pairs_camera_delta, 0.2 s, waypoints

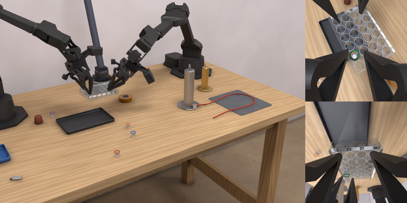R -243 -46 1340, 29 77 57, -54 -37 76, 48. L -157 -56 1357, -62 72 32, -4 -43 90, 26. Camera 1432, -1 -91 -41

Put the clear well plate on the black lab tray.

R: position x=-2 y=+1 z=+1 rotation rx=+0.1 ry=-0.3 rz=-0.1 grip=-1 | L: position x=+13 y=-22 z=-10 rotation rx=-0.7 ry=-0.1 rz=+0.4
